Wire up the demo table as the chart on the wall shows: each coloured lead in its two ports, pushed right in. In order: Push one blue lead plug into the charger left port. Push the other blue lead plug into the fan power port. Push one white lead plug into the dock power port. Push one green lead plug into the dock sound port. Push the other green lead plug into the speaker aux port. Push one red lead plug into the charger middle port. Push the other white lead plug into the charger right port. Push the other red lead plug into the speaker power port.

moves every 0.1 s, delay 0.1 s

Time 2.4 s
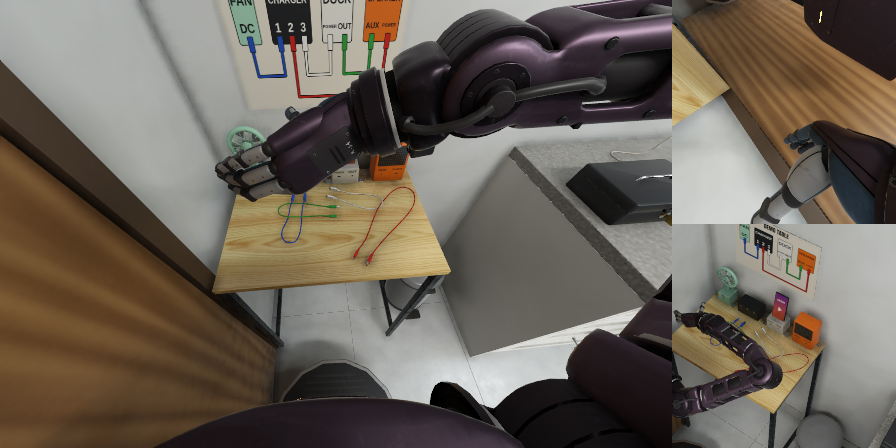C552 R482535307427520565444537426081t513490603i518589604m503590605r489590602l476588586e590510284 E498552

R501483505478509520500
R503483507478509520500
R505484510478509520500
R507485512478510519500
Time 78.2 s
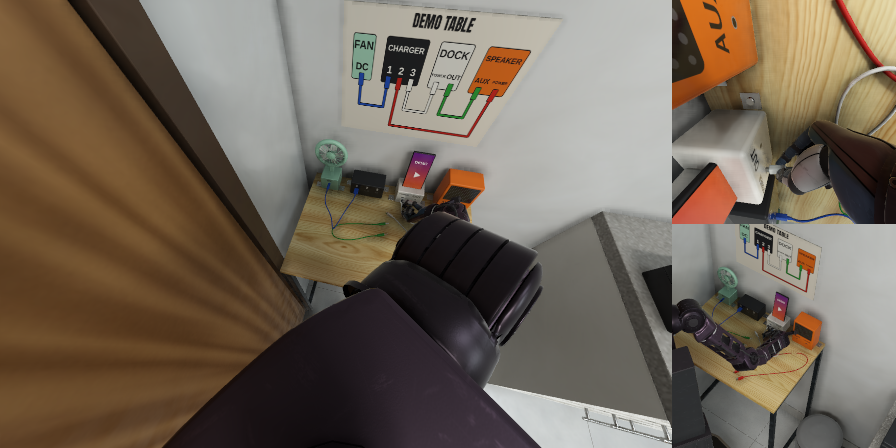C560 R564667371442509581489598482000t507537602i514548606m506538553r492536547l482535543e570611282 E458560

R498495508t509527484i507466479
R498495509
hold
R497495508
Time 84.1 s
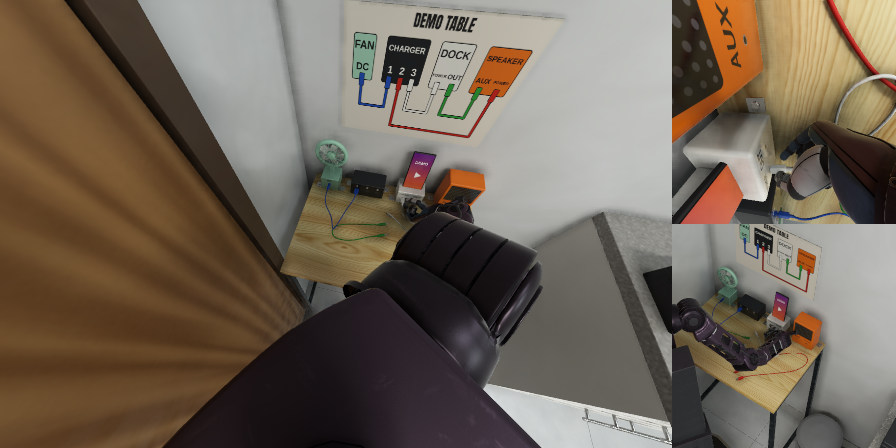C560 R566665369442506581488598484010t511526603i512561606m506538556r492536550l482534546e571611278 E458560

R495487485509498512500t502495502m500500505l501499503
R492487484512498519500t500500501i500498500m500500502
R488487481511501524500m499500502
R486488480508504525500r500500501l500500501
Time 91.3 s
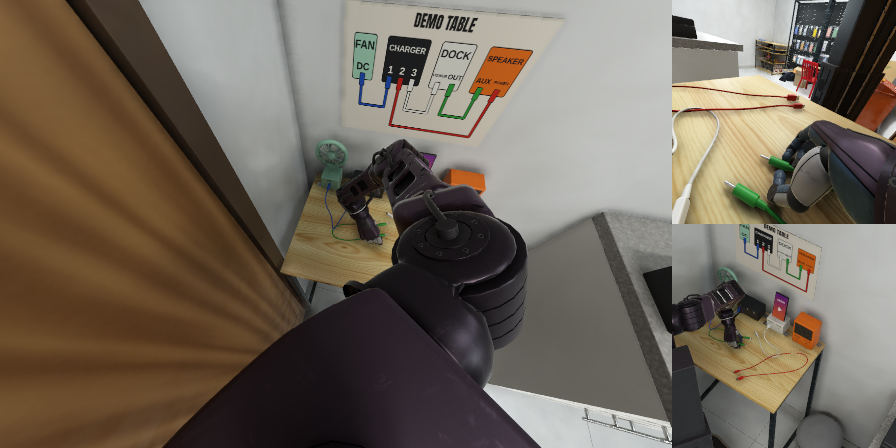C560 R540677340549586509518500402005t515526591i515550592m505536562r492534555l482533550e534585333 E458560

Ri500495500
Ri500495500
Rt500498500i501495500
Rt501505499i501496498
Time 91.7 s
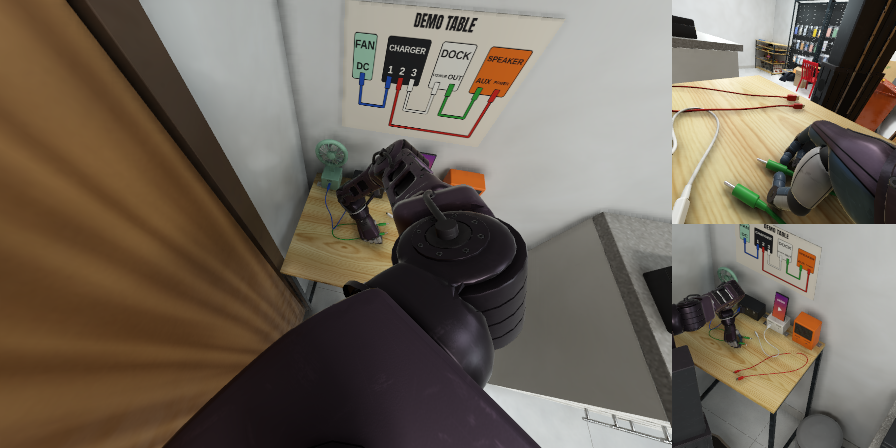C560 R540677340549586509518500402005t514524590i516546592m505536562r492534555l482533550e534585333 E458560

Rt501514494i502490492m500500498r500500498l500500498
Rt501515494i502489492m500500497
Rt501509496i501492495r500500498l501500498
Rt501510496i501490494m500500497r500500498l501501498
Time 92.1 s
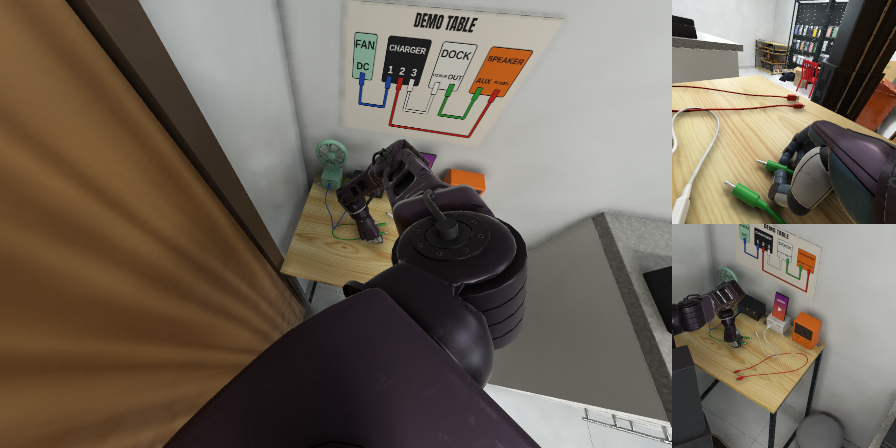C560 R540677340549586509518500402001t515527590i517544591m505536560r492534553l482533548e534585333 E458560

Rm500500497r500500498
Rr500500498l500500498
Rm500500497r500500498l500500498
hold
Rm500500498r500500498l500500498
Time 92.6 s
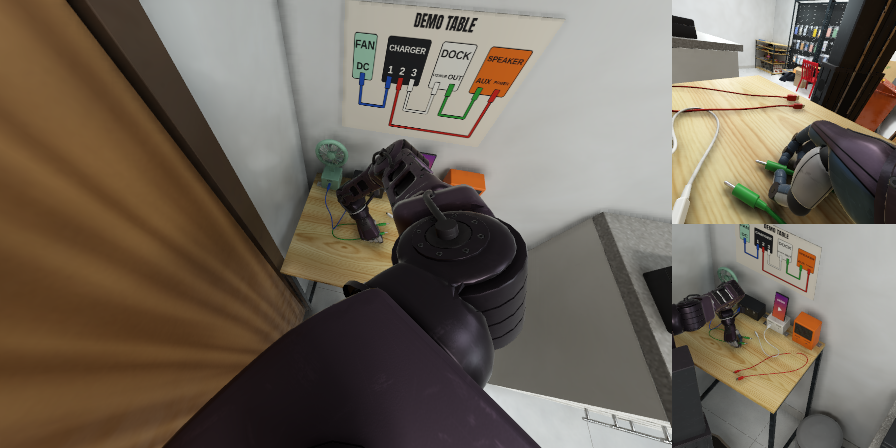C560 R540677340549586509518500402001t515527590i517544592m505537555r492534550l482534545e534585333 E458560

Rm500500498r500500498l500501498
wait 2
R501489499501499501500m500501499r500501499l500501499
R503478500503497502500
R509473501507492506500t501511494
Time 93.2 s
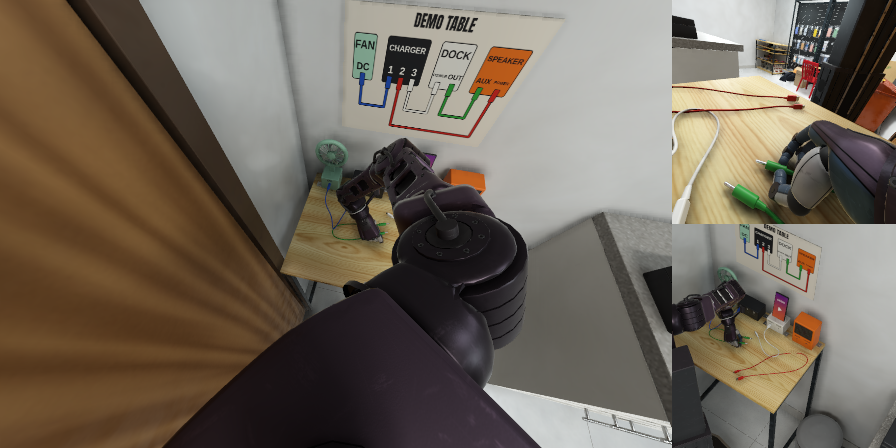C560 R540674340548587511519501402001t515527591i517544592m505537553r492535548l482535543e539580335 E458560

R514474501511486511500t502512494i502489492r499501499
R518479502513483514500t502514492i502487490
R520486502514482515500
R521492503514481515500t501515492i503486490e551481481
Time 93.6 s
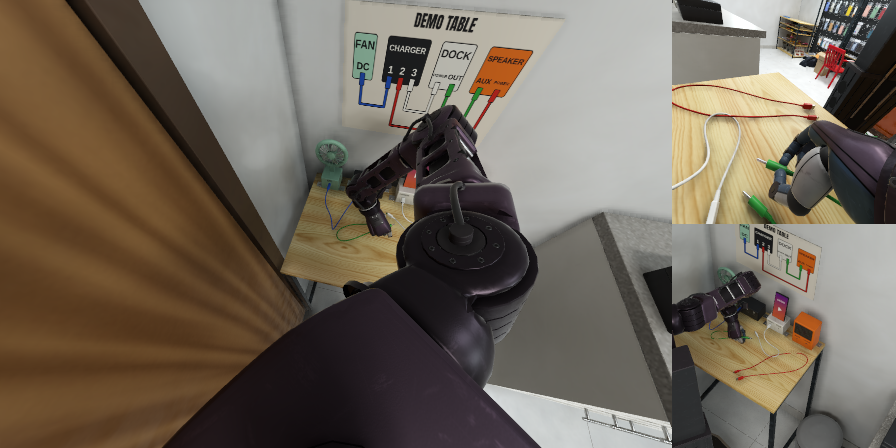C560 R546665343529590534537522410001t515527590i516544592m505537553r491536547l482535542e558565334 E458560

R521495505514481515500t501510495i502490493m500501499r500501499e546486478
R523498507515481515500
R523500508515480515500t501512493i502488491r500501500
R524502509515480515500t502515492i503486489
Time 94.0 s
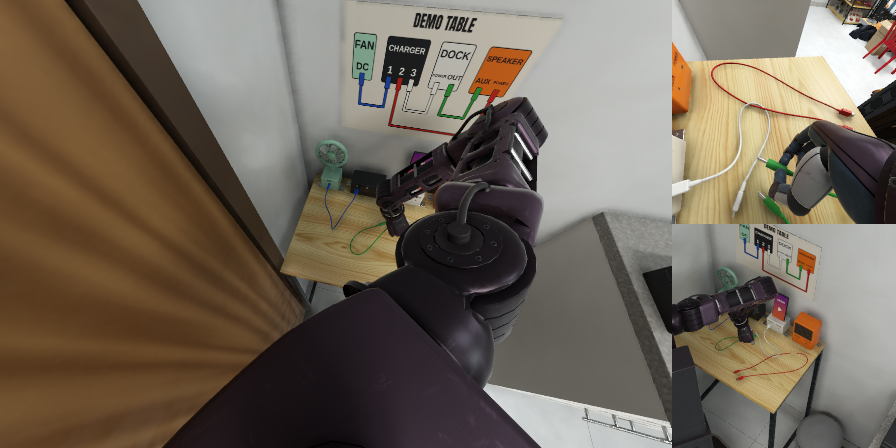C560 R554663346496582556552550430001t515527590i516544592m505538552r491536546l482535542e575559325 E458560

R523504510515481514500t502517490i503484487
R518504509511485511500t502519489i504482486
R512503506506490507500t503520487i505481484
R507502504504495504500t502519489i504482486
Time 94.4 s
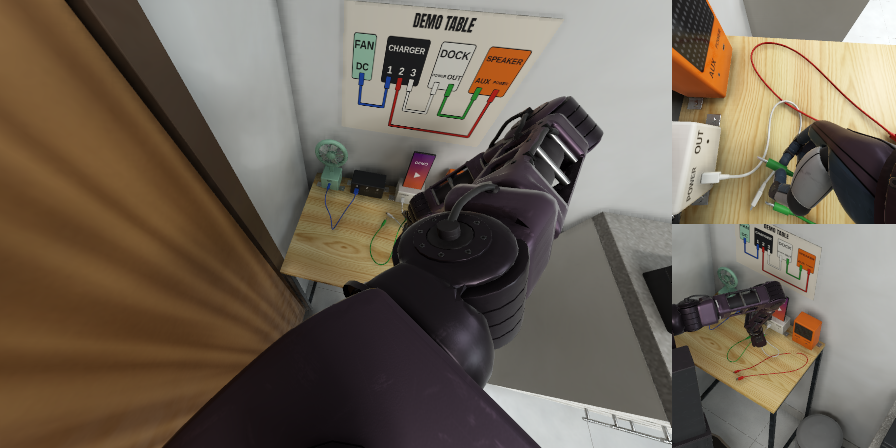C560 R562664351467568566555570455001t515528590i516544592m505538552r491537547l482535542e581556320 E458560

R503501502502497502500t501514492i503486489r500500499
Rt500509495i502490493
hold
hold
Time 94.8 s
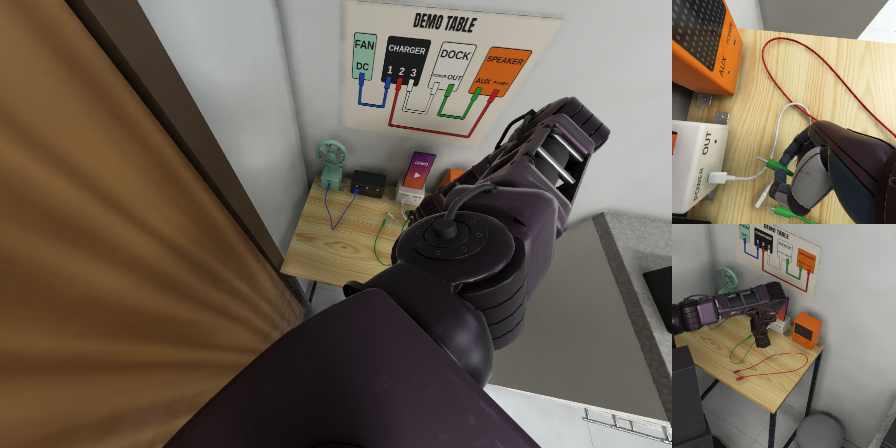C560 R563664351462565566554573459001t515527590i516544592m505538552r491536546l482535542e582556320 E458560

hold
R499500500
hold
R498500500
hold
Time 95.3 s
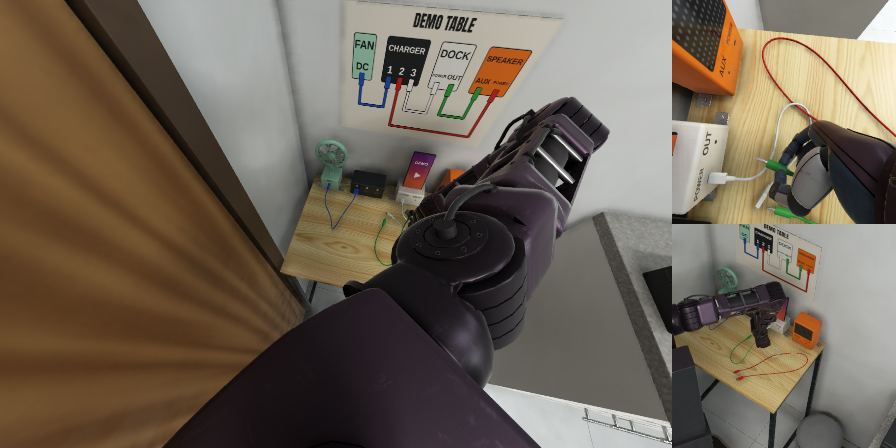C560 R564665351462565566554573459002t515527590i516544592m505538552r491536546l482535542e582556320 E458560

hold
hold
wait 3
Re500500499
hold
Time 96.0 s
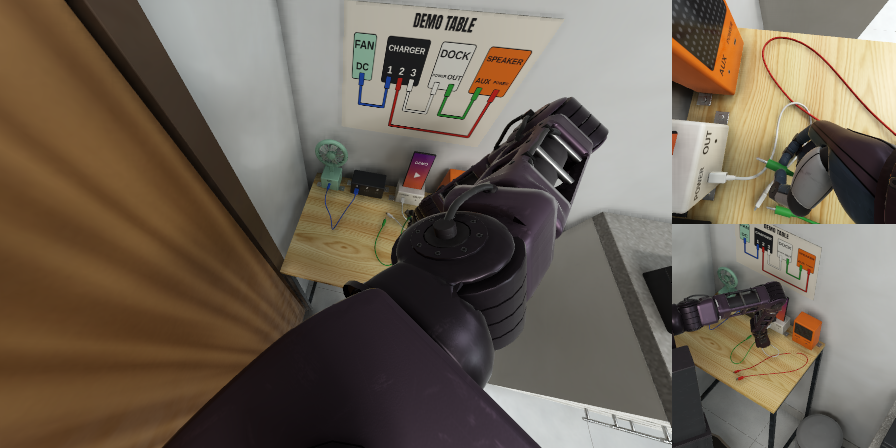C560 R563665352462565566554573459002t515527590i516544592m505538552r491536546l482535542e581556320 E458560

Re500500500
Re500500500
Re500500500
Re500500500
Re500500500
Re500500500
Re500500500
Re500500500
Re500500500
Re500500500
Re500500500
Re499500500
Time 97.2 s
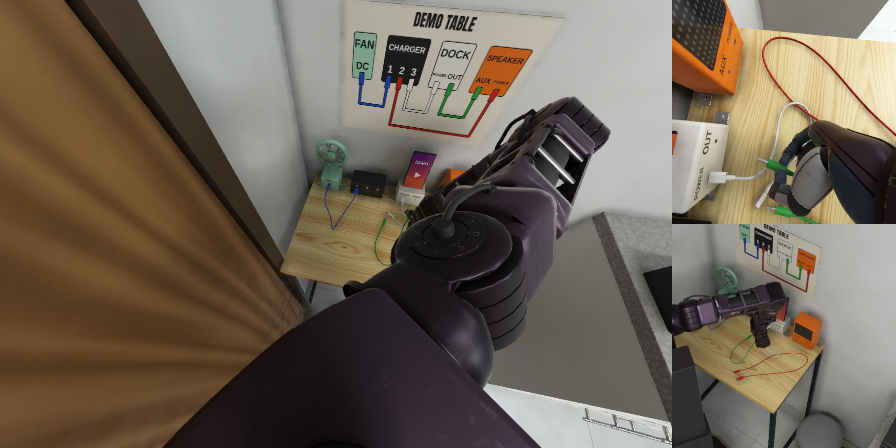C560 R563664352462565566554573459002t515527590i516544592m505538552r491536546l482535542e582556320 E458560

Re510506488
hold
Re516508482
Re519510477
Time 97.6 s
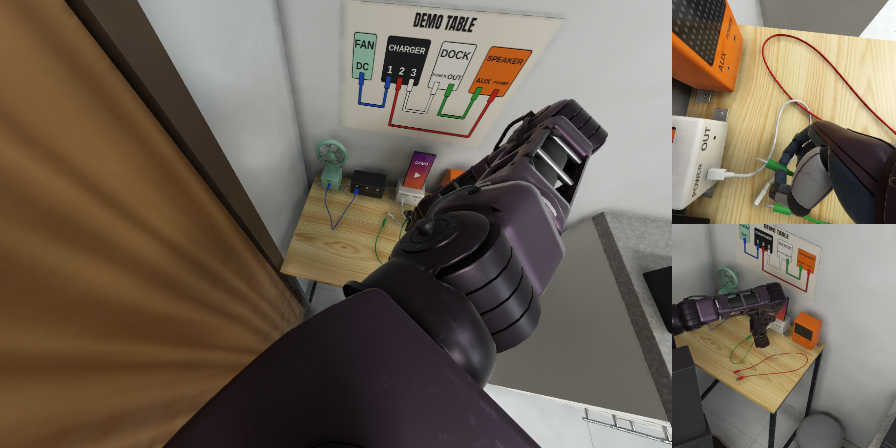C560 R562665351461565565554573459002t515527590i516544592m505538552r491536546l482535542e582558319 E458560

Re523510472
Re527513465
Re530512459
R522487505e530510457
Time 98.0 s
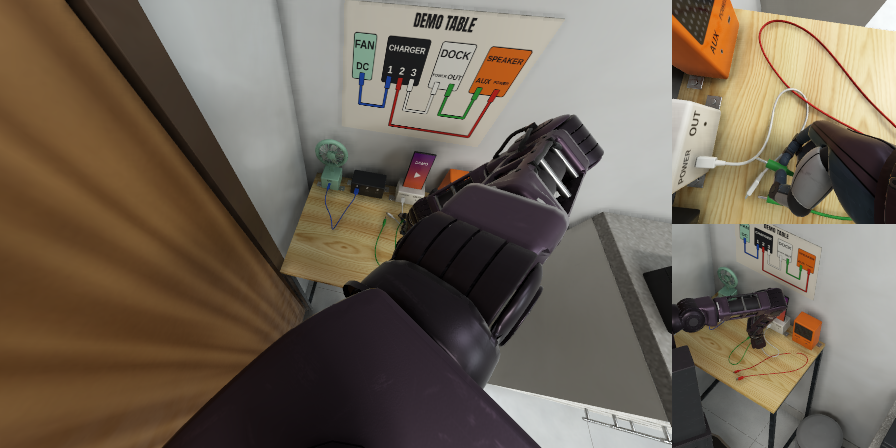C560 R558667350459566563554573458002t515527590i516544592m505538552r491536546l482535542e584561316 E458560

R522483501499501497500e523498469
R513483492494497499500t502510495e521502466
R498490482489493505500t502513494i502488491e518509464
R491496477487492511500t502515492i503486489e513515466
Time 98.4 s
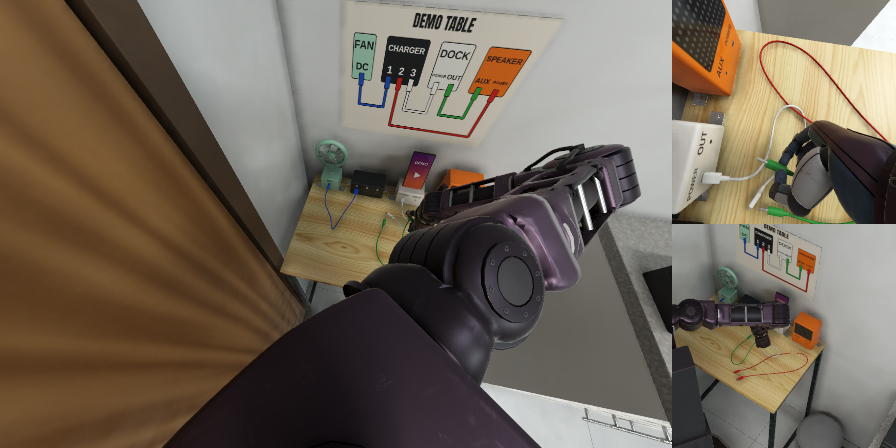C560 R563663347459570558555570455001t515527590i516544592m505538552r491536546l482535542e595565299 E458560

R491501487494492516500t502517490i503484487e508518470
R496506503505494518500t502519489i504483486e504524470
R508510522514497510500t502518490e497535472
R519512534519500500500t502518489e492534483
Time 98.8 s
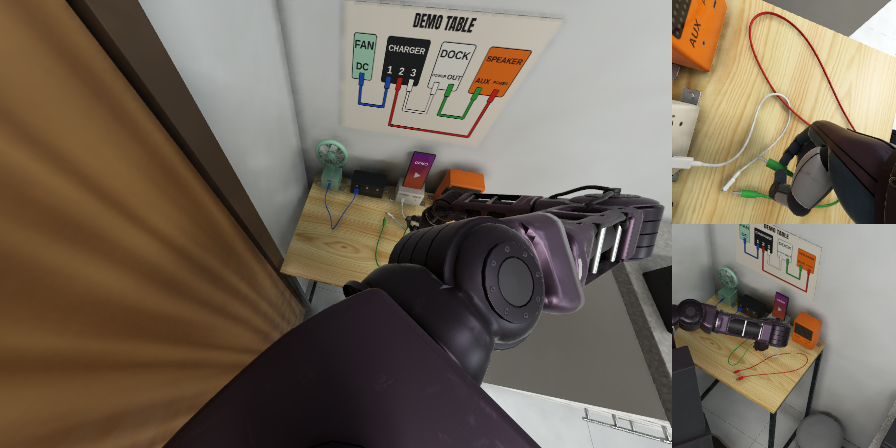C560 R561663344440563550544578455001t515528590i516544592m505538552r491536546l482535542e597571289 E458560

R521512535517500496500t503520487i505481483e490525497
R518511531514500494500e489519506
R512509525509500495500
R507506518505500497500
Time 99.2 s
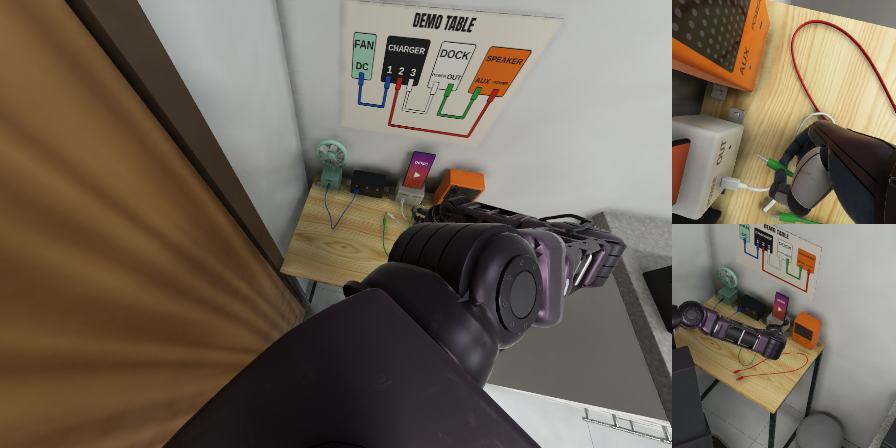C560 R570669359442550564547585476001t515528590i516544592m505538552r491536546l482535542e592584286 E458560

R503502510502500498500
Rt502518489i504482485
R499500500t501514492i503486489
R499500500t501509495i502490493
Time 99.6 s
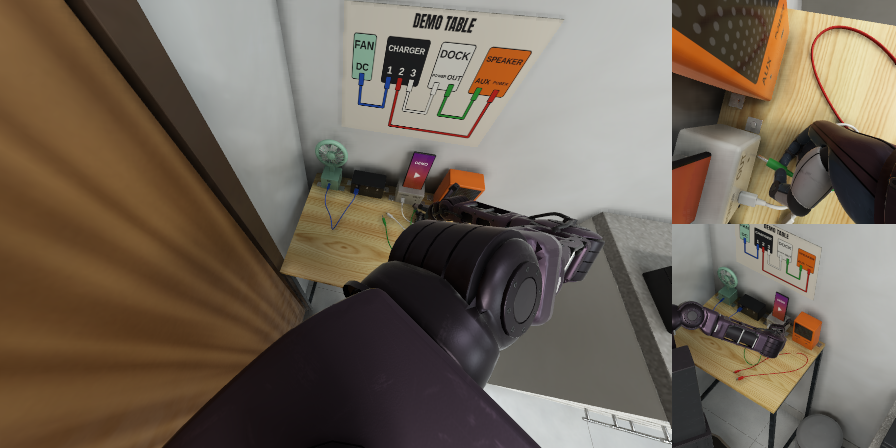C560 R572670363443549565549585479001t515528590i516544592m505538552r491536546l482535542e591585288 E458560

hold
R499499500500499499500
R499498502499492498500t501509496
R500498504497485497500
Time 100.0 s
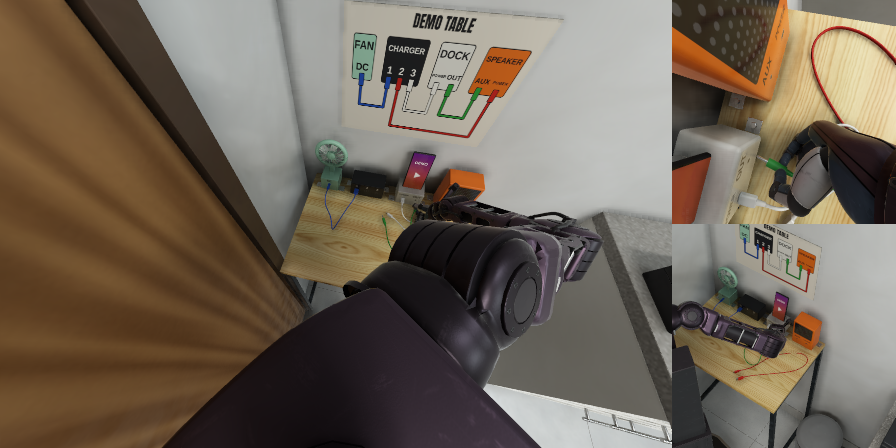C560 R572670363443550565549584479001t515527590i516544592m505538552r491536546l482535542e591585288 E458560

R500498505497486497500
R499499503498490498500
R499499501499495499500
hold
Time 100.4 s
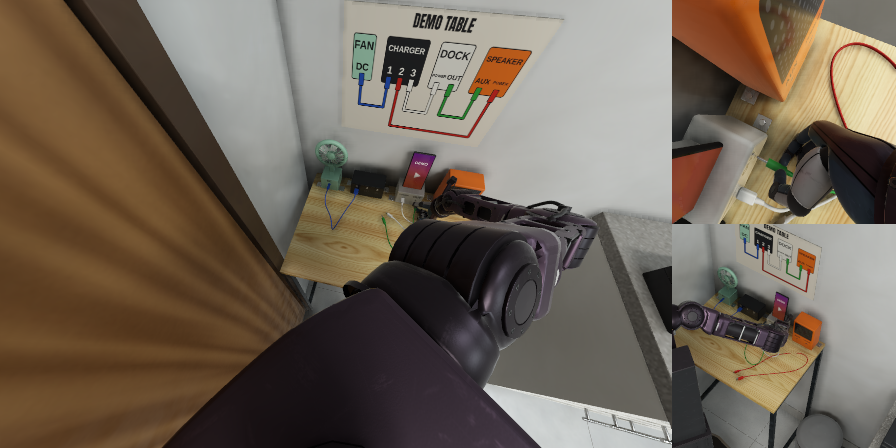C560 R572670364434554552556582486002t515527590i516544592m505538552r491536546l482535542e590583292 E458560

hold
hold
hold
R498500501
R498501501
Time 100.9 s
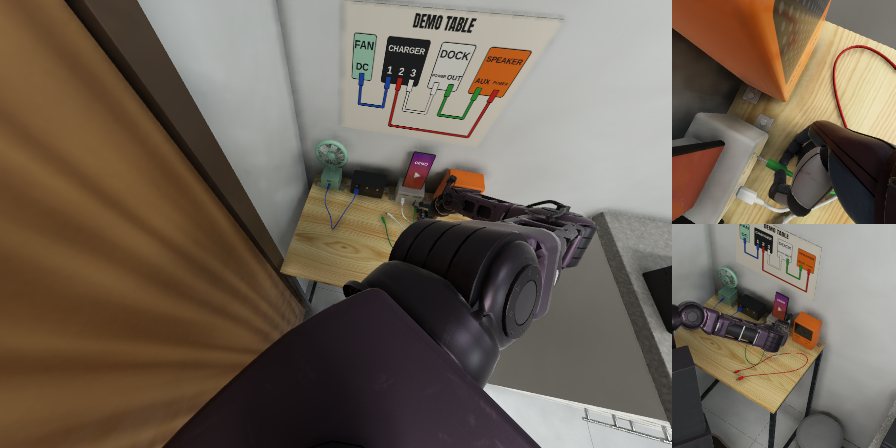C560 R572670364433554551556582486002t515527590i516544592m505538552r491536546l482535542e590583293 E458560

R498501502
R499500502
hold
R499499501
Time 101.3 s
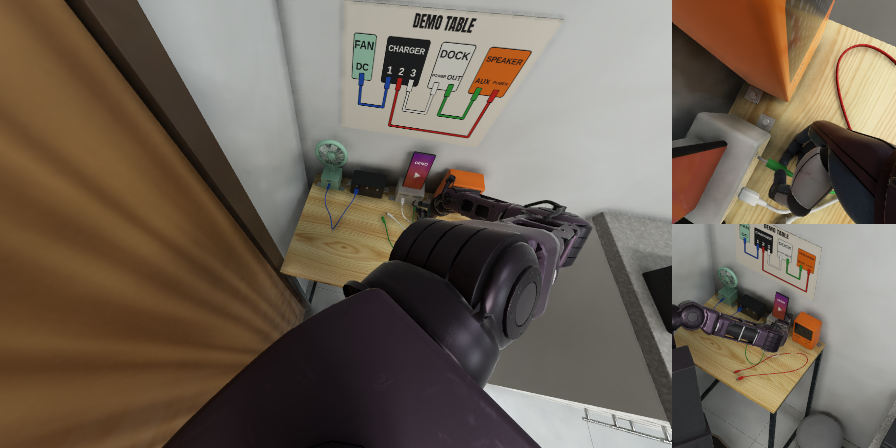C560 R572670365433554551556582486002t515527590i516544592m505538552r491536546l482535542e589584294 E458560

R499499501
hold
hold
R499500503
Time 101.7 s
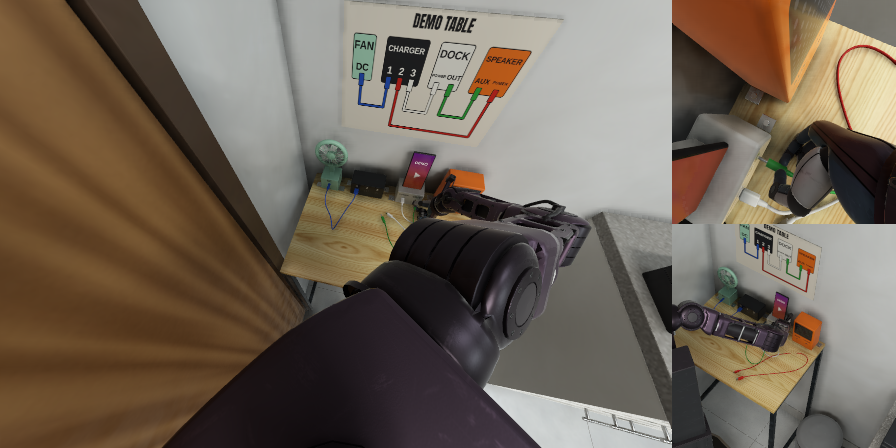C560 R572670366433554551556582486002t515527590i516544592m505538552r491536546l482535542e589584294 E458560

R500499506t501511495
R500498507t502513493i502488491
R499498508t503515492i503486489
R498498507t503517491i503484488
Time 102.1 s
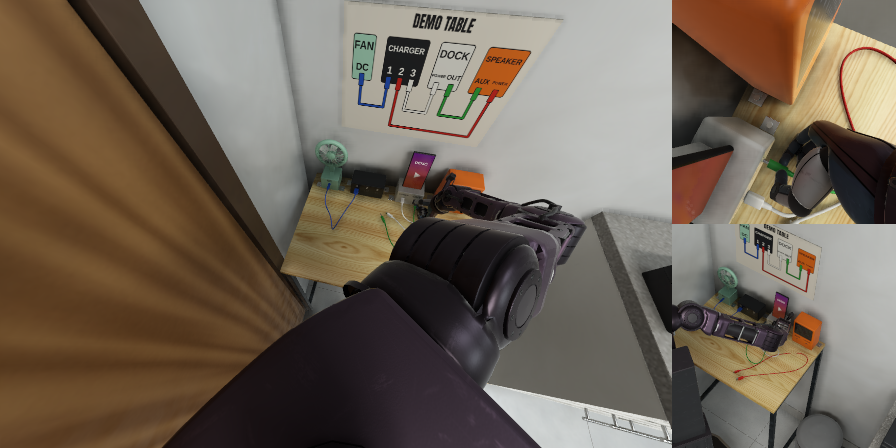C560 R572670368433554551556582486001t513527590i516544592m505538552r491536546l482535542e588585295 E458560

R498497508t504519489i504483486
R498497509t505520488i505481484
R498497509
hold
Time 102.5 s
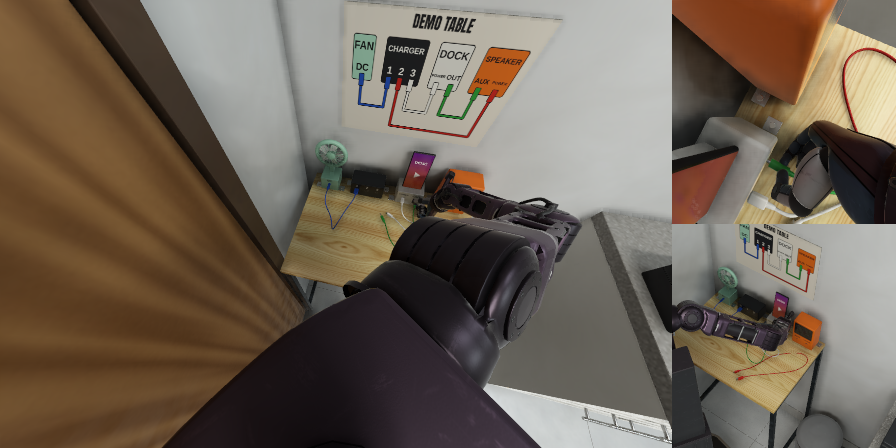C560 R572670369433555550556582486000t513528590i516544592m505538552r491536546l482535542e588586297 E458560

hold
R498497509
R497497509
R497496508
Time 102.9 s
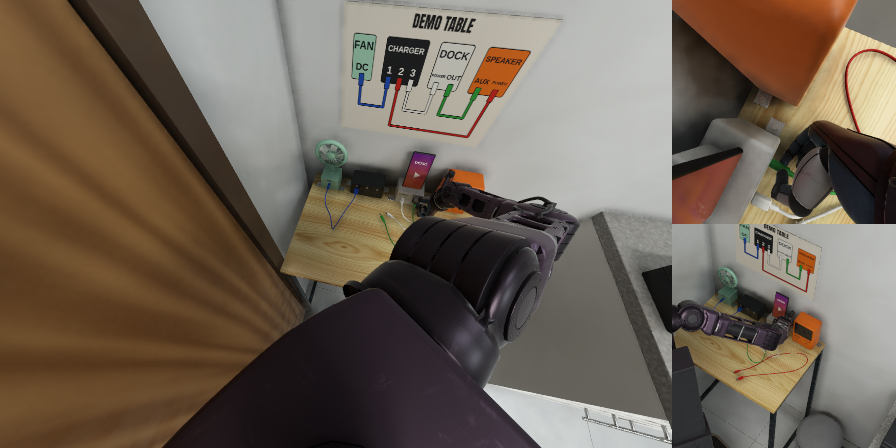C560 R572670370433555550556582485000t513528590i516544592m505538552r491536546l482535542e587586297 E458560

hold
hold
R499499505t503510495i503489493
R500501501t500500501i500499500
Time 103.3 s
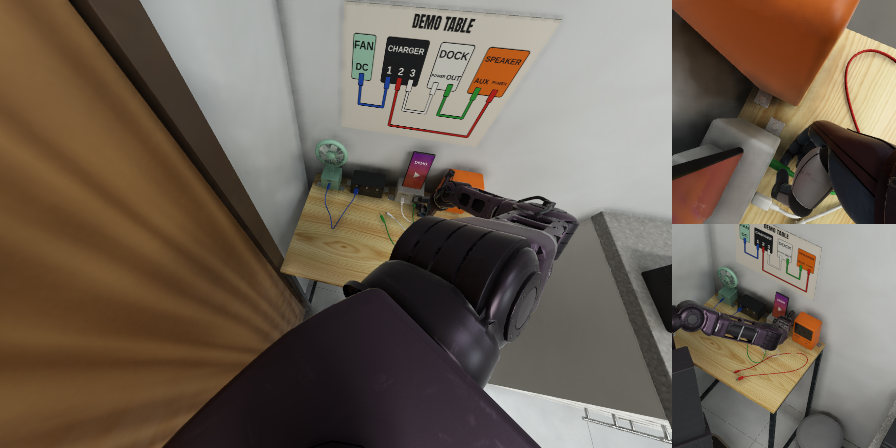C560 R572670370433555550556582486000t513528590i516544592m505538552r491536546l482535542e587586297 E458560

R500500500t500498500i500502500
R500498500t500496500i499505500
R500497500t500492500i498513499m500499502r500499501l500499501
R501496497t501492501m500499505r500498505l500498504
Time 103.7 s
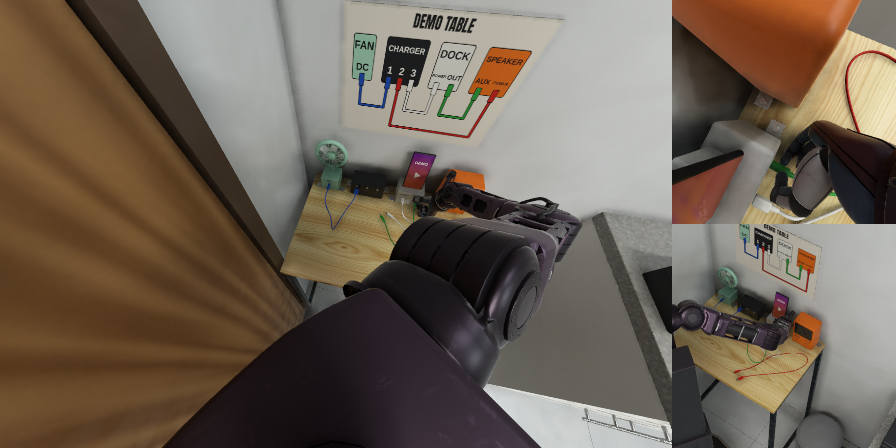C560 R573669369433554551556582486008t513524590i515550592m505538552r491536546l482535542e588585296 E458560

R503494495t501498500i499507499r500499504l500499503
R505491493t502502500i500501500m500500505r500500504l501498503
R503485490m500500505r500499504l501499504
R498480486r500499504
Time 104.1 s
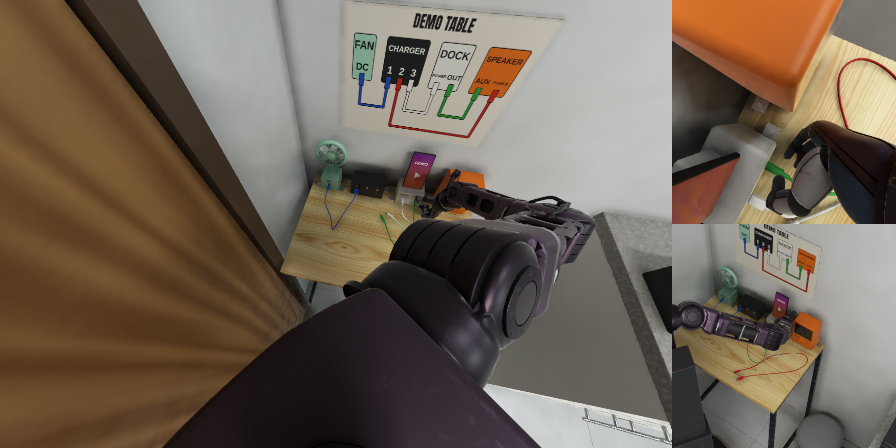C560 R575666367433554551556582486013t514521590i514557591m505537558r492535551l482533546e590583295 E458560

R488476477t500501500m500499503r500499503e517478482
R477475469500499500500l500500501e516489468
R467479462r500500501l500500501e509510454
R461484461m500500501e500526448
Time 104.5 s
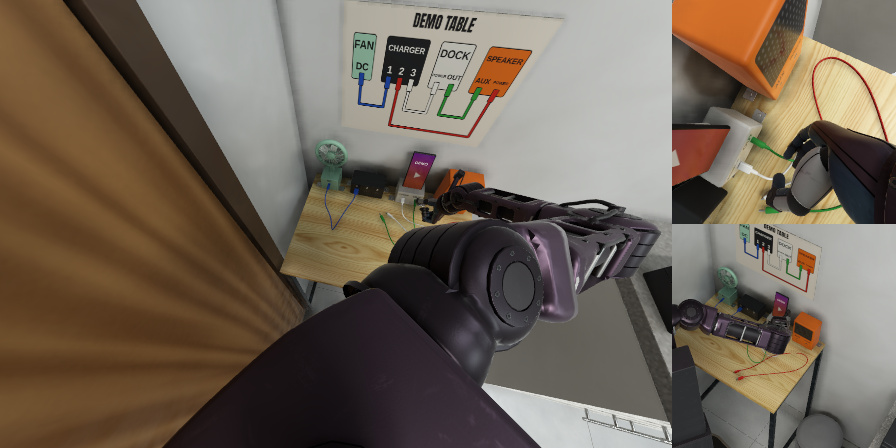C560 R569656356433555550556581486011t514523590i514556592m505536562r492534555l482532549e597574286 E458560

R463486465e492531452
R469488471e489527461
R476491478e488522470
R483493484e490516478
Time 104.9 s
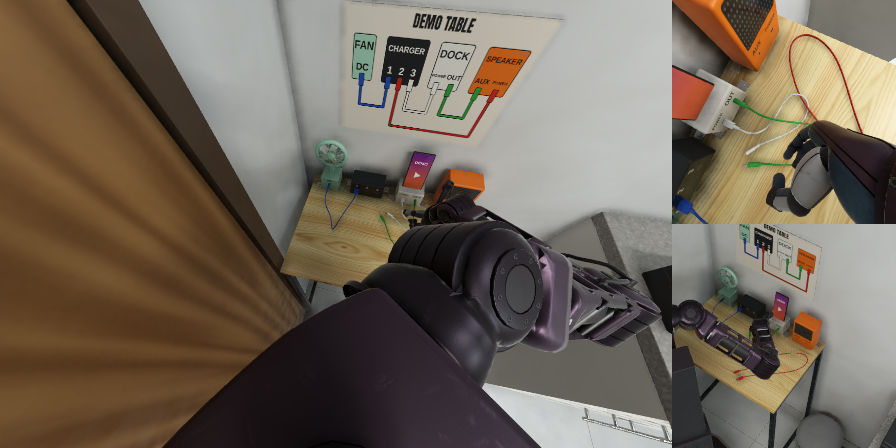C560 R555651342433555550556581486011t514523590i514556592m505536562r492534555l482532550e595585266 E458560

R491495491e494509488
hold
hold
hold
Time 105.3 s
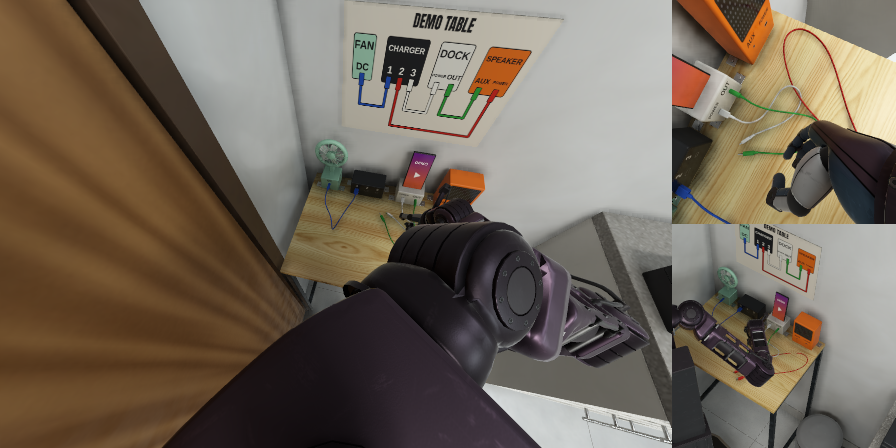C560 R552649339433555550556582486011t514523590i514556592m505536562r492534555l482532550e593589260 E458560

hold
B499499499
B494494491
B484485478
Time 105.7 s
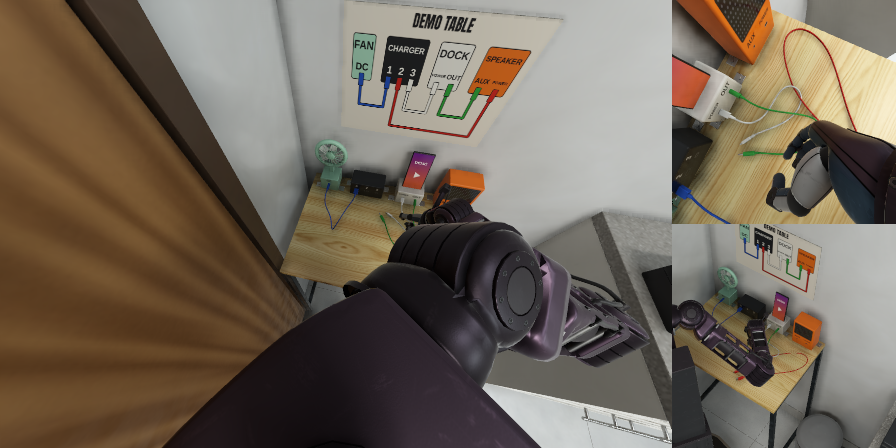C560 R553649339433555550556581486011t514523590i514556592m505536562r492534555l482532550e594589260 E458560

B474474463
B465467451
B460463444
B459462444
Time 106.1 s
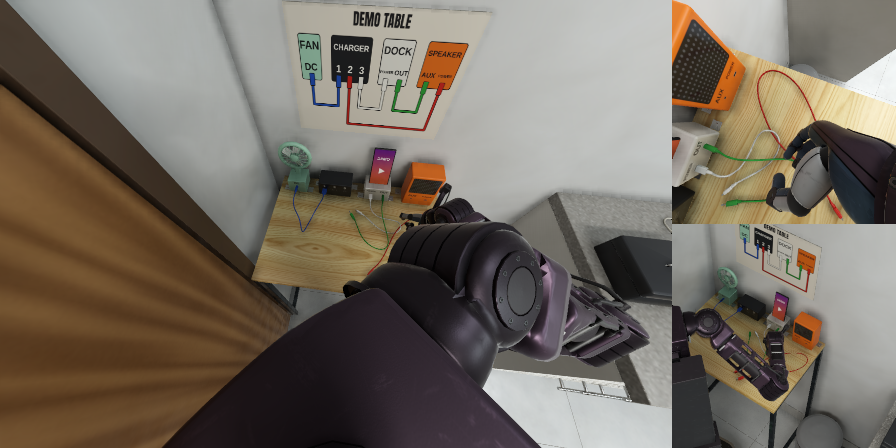C560 R553649339433555550556582486011t514523590i514556592m505536562r492534555l482532550e593589259 E458560

B463465449
B471472459
B481482472
B492492487
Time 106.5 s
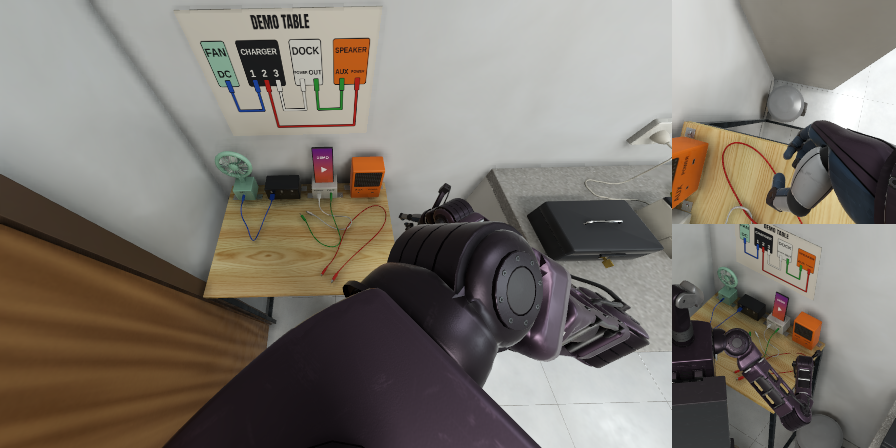C560 R551649339432554550556582487011t514523590i514556592m505536562r492534555l482532550e588589261 E458560

hold
hold
hold
hold
